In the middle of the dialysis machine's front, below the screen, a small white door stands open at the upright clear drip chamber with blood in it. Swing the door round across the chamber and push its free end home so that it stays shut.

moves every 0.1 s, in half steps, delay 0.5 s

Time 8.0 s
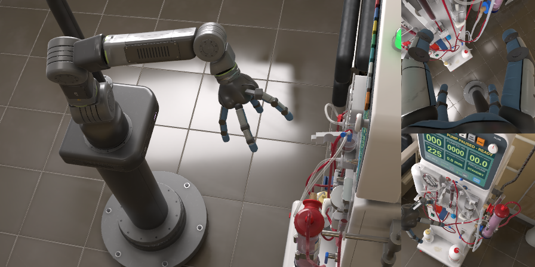C559 R491813433535582455407536492150t500414647i586500647m500586647r414500647e379775467

hold
R502500501t500505500i495500500m500495500r505500500
R504502502499500497500
R507504504498500495500
R509506504497498492500t500503500i496500500m500496500r504500500
R512508504498498490500t500503500i496500500m500496500r504500500
R514510503497498487500t500503500i496500500m500496500r504500500
R515510505498498486500t500503500i496500500m500496500r504500500
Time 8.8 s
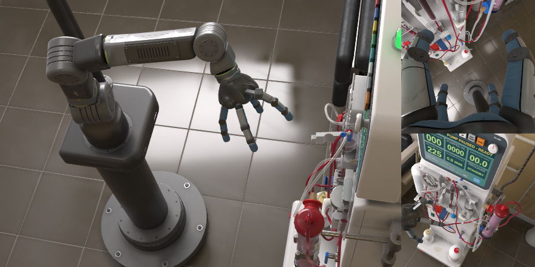C559 R491813433536582455407536492147t500418647i582500647m500582647r418500647e379775467

R515512505498498486500t500503500i496500500m500496500r504500500
R515510505498498486500t500503500i496500500m500496500r504500500
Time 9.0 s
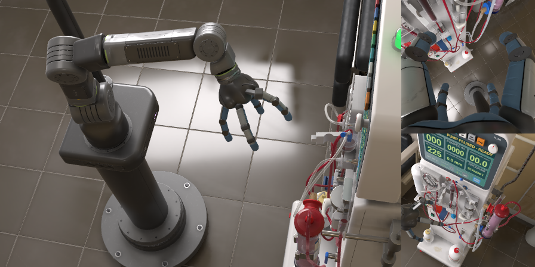C559 R492813434537581454408538492144t500420647i580500647m500580647r420500647e378775468

R515510505500496487500t500503500i496500500m500496500r504500500
R515510505500496487500t500503500i496500500m500496500r504500500
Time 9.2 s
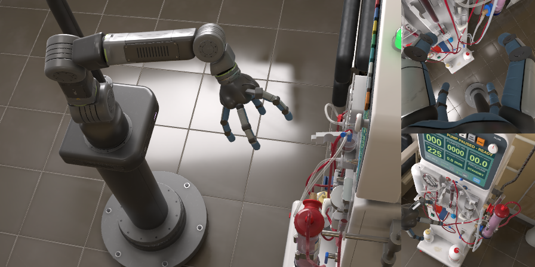C559 R493814434540579454409541491139t500422647i577500647m500577647r423500647e377775469

R515510505500496487500t500503500i496500500m500496500r504500500
R515510505500498487500t500503500i496500500m500496500r504500500
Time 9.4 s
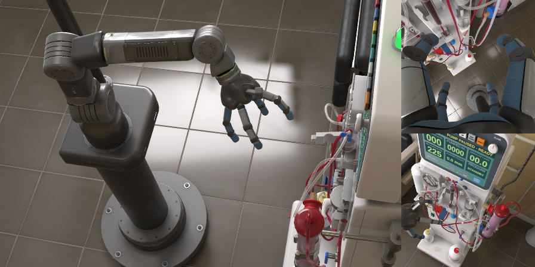C559 R495815434544577454411545490134t500424647i574500647m500574647r426500647e376774470

R516510504501498485500t500503500i496500500m500496500r504500500
R516510504501496485500t500503500i496500500m500496500r504500500
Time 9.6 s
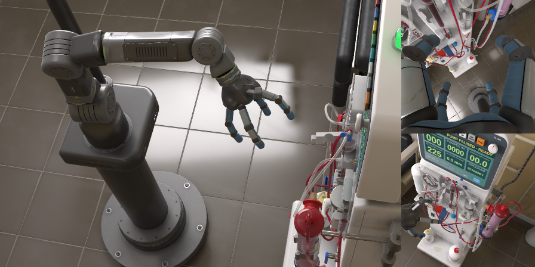C559 R496816435547575454413548489130t500426647i572500647m500572647r428500647e375774471

R516510504501496485500t500504500i496500500m500496500r504500500
R515510505501496485500t500504500i496500500m500496500r504500500
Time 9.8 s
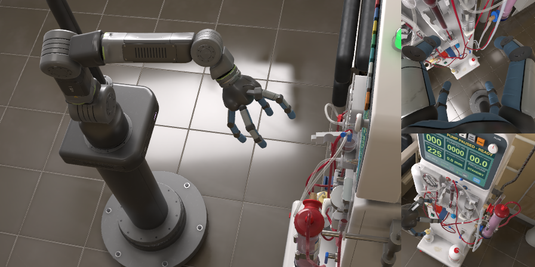C559 R497817435550573454415551488126t500428647i570500647m500570647r430500647e375774471

R515510505501496485500t500504500i496500500m500496500r504500500
R515510505503496486500t500503500i496500500m500496500r504500500
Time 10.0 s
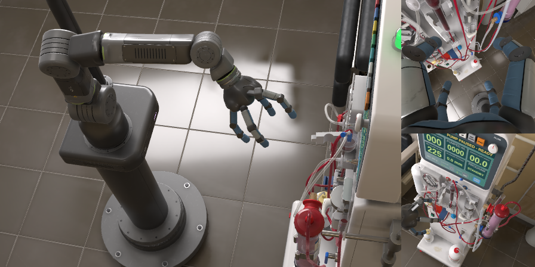C559 R499817436553571455417555488122t500430647i568500647m500568647r432500647e374774472

R515510505503496486500t500503500i496500500m500496500r504500500
R513508504502496487500t500503500i496500500m500496500r504500500
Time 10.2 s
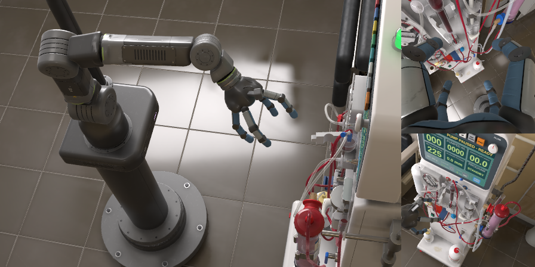C559 R500818436557569455420558487118t500432647i566500647m500566647r434500647e373774471

R510506503t500504500i496500500m500496500r504500500
R506504501501498494500t500504500i496500500m500496500r504500500
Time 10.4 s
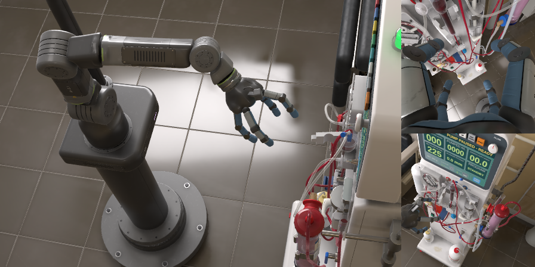C559 R502819436560566456422562486113t500434647i563500647m500563647r437500647e372774471

Rt500504500i495500500m500496500r504500500
Rt500504500m500495500r505500500
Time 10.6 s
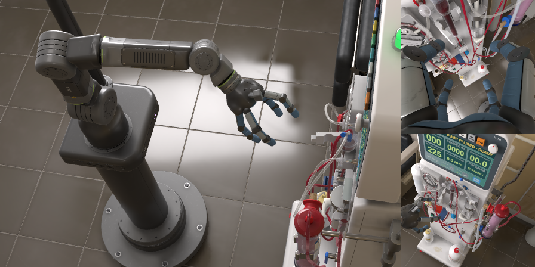C559 R503820437564564457425565486109t500436647i561500647m500561647r439500647e372774471

Ri495500500m500495500r505500500
Rt500503500i495500500m500495500r505500500
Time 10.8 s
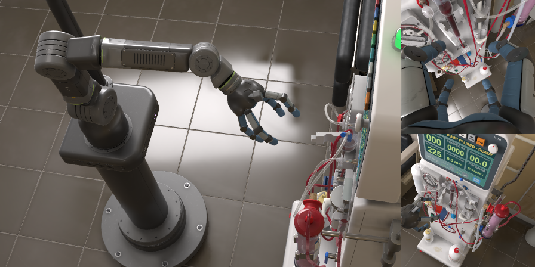C559 R504820437566562458427567485105t500438647i559500647m500559647r441500647e372774471

Rt500504500i495500500m500495500r505500500
Rt500504500i495500500m500495500r505500500
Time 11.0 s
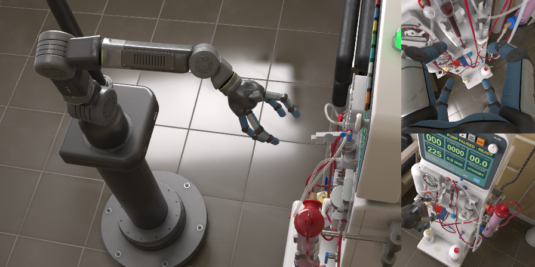C559 R504820437567562458428568485100t500440647i557500647m500557647r443500647e372774471

Rt500504500i495500500m500495500r505500500
Rt500505500i495500500m500495500r505500500
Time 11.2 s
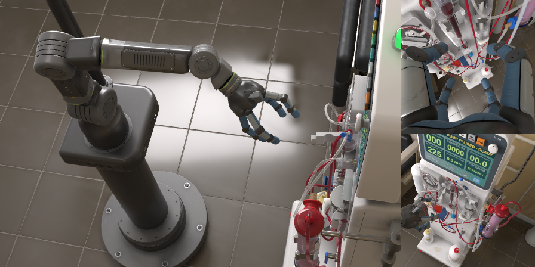C559 R504820437567561459428568485095t500443647i554500647m500554647r446500647e371774470

Rt500505500i495500500m500495500r505500500
R504504502t500505500i495500500m500495500r505500500
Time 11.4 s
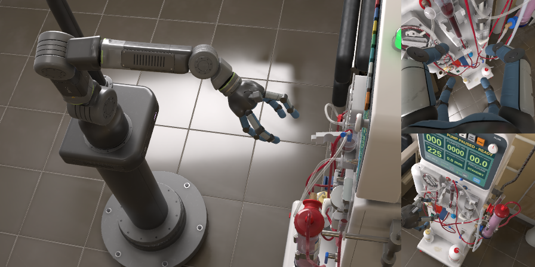C559 R504820437567561459428568485091t500444647i551500647m500552647r448500647e371774470

R514508503t500505500i494500500m500494500r506500500
R525512508t500505500i494500500m500494500r506500500
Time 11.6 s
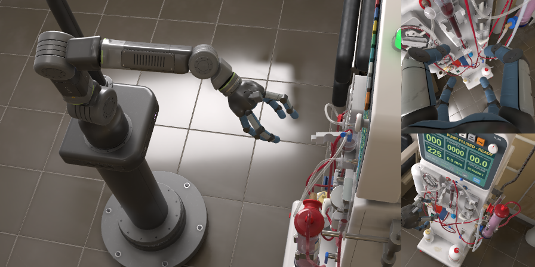C559 R504820437567561459428568485086t500447647i549500647m500549647r451500647e371774470

R532512512499500497500t500505500i494500500m500494500r506500500
R534512513t500506500i494500500m500494500r506500500
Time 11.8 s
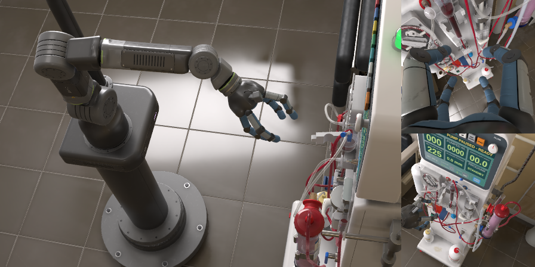C559 R504820437567561459428568485080t500450647i546500647m500546647r454500647e371774470

R534514513499500497500t500506500i494500500m500494500r506500500
R537516512499500497500t500506500i494500500m500494500r506500500
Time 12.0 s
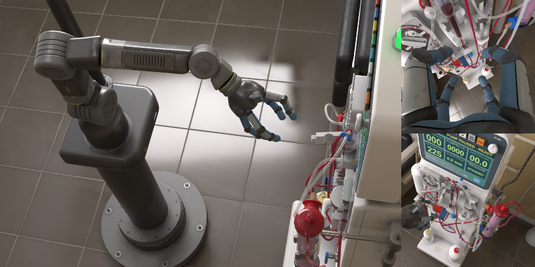C559 R505821437567562459428568485074t500453647i543500647m500543647r457500647e372774471

R537516512t500506500i494500500m500494500r506500500
R538516510499500497500t500506500i494500500m500494500r506500500
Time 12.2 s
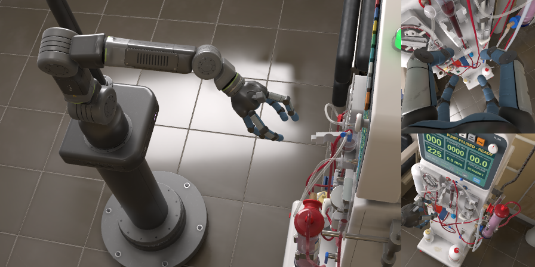C559 R508822438567561459428568485068t500456647i540500647m500540647r460500647e375773474

R538516508t500506500i494500500m500494500r506500500
R540514504497500496500t500506500i494500500m500494500r506500500
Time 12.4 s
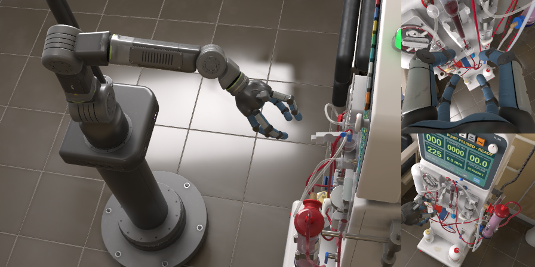C559 R510823439568561458429569485061t500459647i536500647m500536647r464500647e377774473

R539514497t500506500i494500500m500494500r506500500
R540510491t500506500i494500500m500494500r506500500
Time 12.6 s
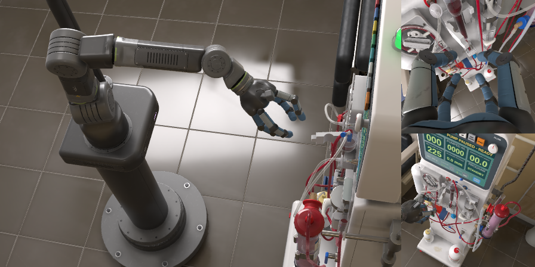C559 R513824440568560458429569485054t500463647i533500647m500533647r467500647e380775470

R538506481499500497500t500506500i494500500m500494500r506500500
R535504470497500496500t500506500i494500500m500494500r506500500
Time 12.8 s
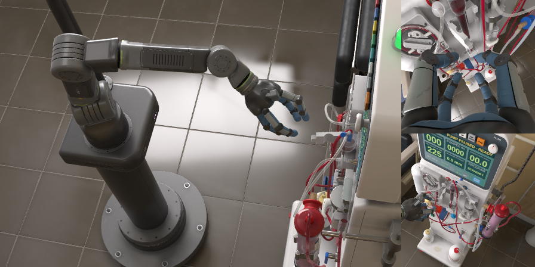C559 R517825441568560458430570485047t500467647i530500647m500530647r470500647e383776467

R530502462t500506500i494500500m500494500r506500500
R525500454t500506500i494500500m500494500r506500500
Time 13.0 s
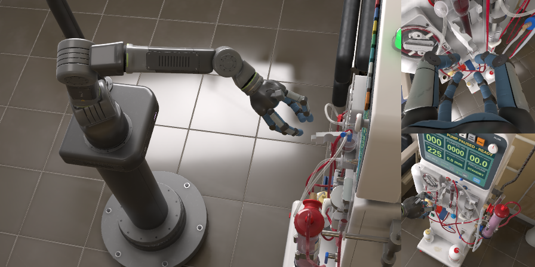C559 R520827441569559458430570484040t500470647i526500647m500526647r474500647e386777465

R518500451499500497500t500506499i494500499m500494499r506500499
R513500448497500496500t500506499i494500499m500493499r507500499
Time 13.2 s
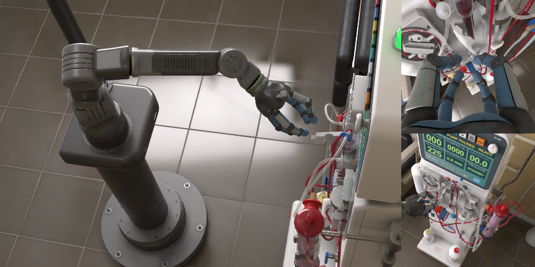C559 R523827439569559457431570484033t500474647i523500647m500523647r477500647e389779462

R515500447t500505500i494500500m500494500r506500500
R519500449497500496500t500504500i495500500m500495500r505500500
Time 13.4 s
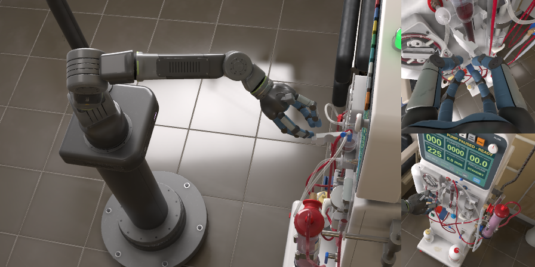C559 R526827436570558457431571484026t500478647i520500647m500520647r480500647e391780460

R523500453t500504500i495500500m500495500r505500500
R526500462499500497500t500505500i494500500m500494500r506500500
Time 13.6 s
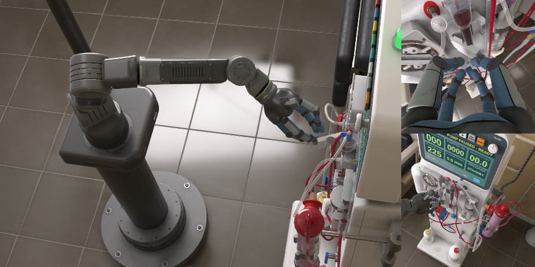C559 R528827433570557457432571484019t500481647i516500647m500516647r484500647e393782457

R527500469t500505500m500494499r506500499
R524500474t500505500i494500499m500494499r506500499
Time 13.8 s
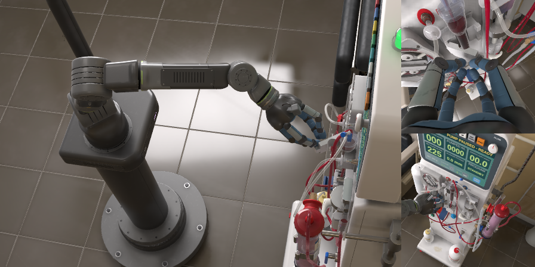C559 R529827428570556456432572483012t500485646i513500647m500513647r487500647e393782456

R523500480t500506500
R521500486t500504499i495500498m500495498r504500498
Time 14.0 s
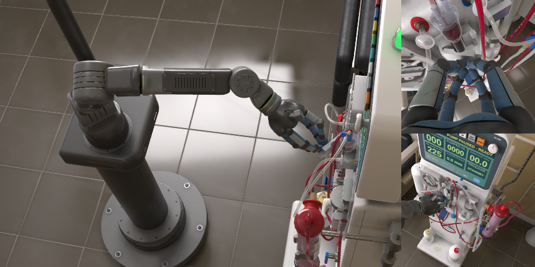C559 R530827424571555456433572483007t500487646i510500647m500511647r489500647e395784454

R519502489t500506497i490500495m500490495r510500495
R516500495t500506496m500489495
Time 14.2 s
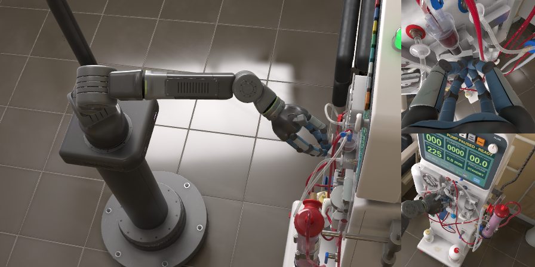C559 R533827421571555456433572483004t500489647i509500648m500510648r491500648e397786452

Rt500507496i487500493m500487493r513500493
R508502497t500515491i475499484m500474483r525499484
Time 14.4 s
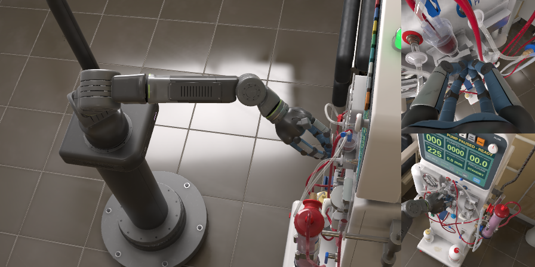C559 R534827419571555456433572482003t500490648i509500648m500509649r491500649e399787450

Rt500522486i464499473m500463472r536499473
Rt500522483i463499470m499462469r537499470
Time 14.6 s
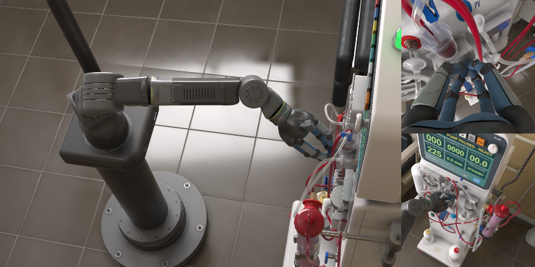C559 R536827418571555456433572483003t500491648i509500649m500509649r491500649e399788450

Rt500521485i465499472m499464471r535499472
Rt500521485i464499471m500462470r536499471
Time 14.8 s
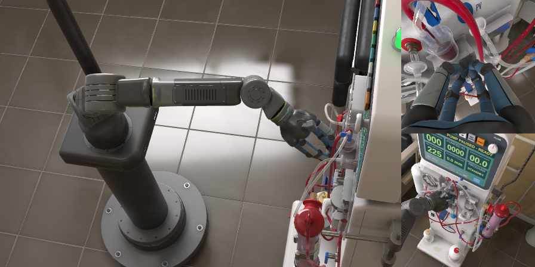C559 R537827418571555456433572482000t500493646i508501648m500509649r492501648e400789449

R493502501t500522485i463499471
R477500506
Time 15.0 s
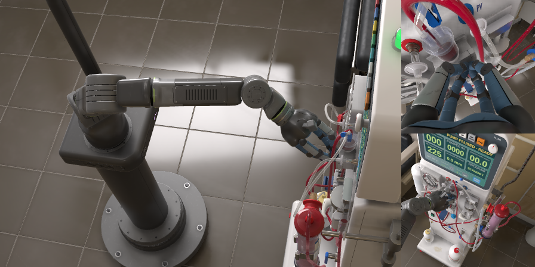C559 R537827418571555456433572482000t500494646i508501648m500509648r492501648e401789449

R450498515501500503500r537499471
R424496527502500505500
R403494538504500506500
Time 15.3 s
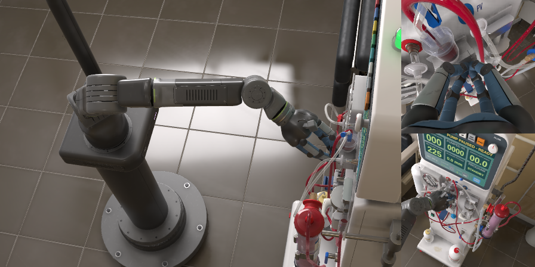C559 R537827418571555456433572482000t500495645i507501648m500508648r493502647e401789449

R387494547505500507500i464499471r536499471e403444565
R394496546505500507500t500508495i479499486m500478485r521499486
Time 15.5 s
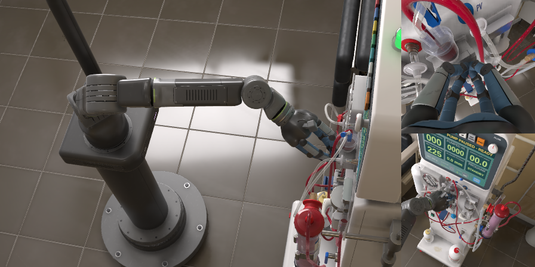C559 R536827418571555456433572482000t500494646i507501648m500508648r493501647e400788450

R412500541505500507500t500468509i524499506m500523506r476499506
R430500537504500506500t500433505i566500504m500564504r434500504e446468585
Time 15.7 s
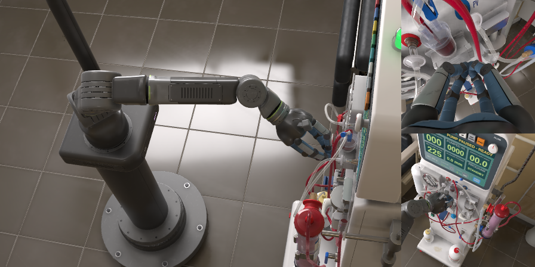C559 R531827420571556456433572483000t500494646i507501648m500508648r493501648e395785452

R443500530502500505500t500427500i574501500m500574500r426501500e458476580
R453500526502500505500i557500496m500557496r443500496e465484556
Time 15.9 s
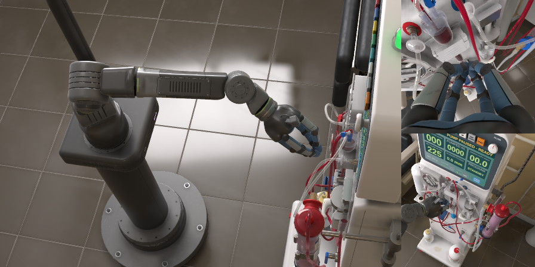C559 R522826424570557457432571483000t500494646i507501648m500508648r493501648e387780457

R464502518t500475493i531500492m500532492r469500492e470494523
R477502511m500514495
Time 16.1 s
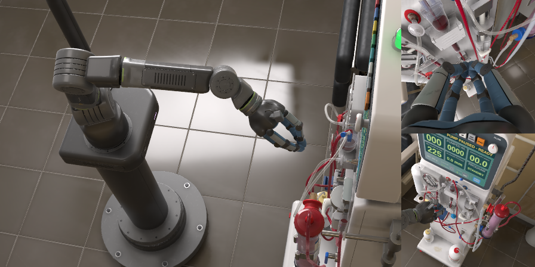C559 R514826428569559458431570484003t500490648i509500648m500509648r491500648e380776463

Ri507500497r493500497
hold
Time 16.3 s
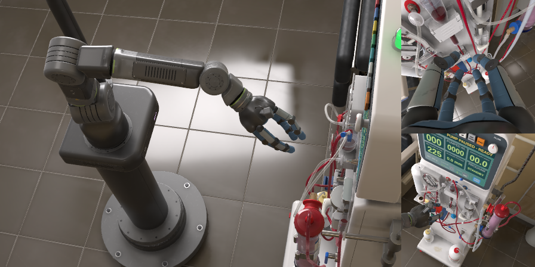C559 R509826431568560458430569485100t500438654i555500655m500554655r445500655e376774471

hold
Rt500501500
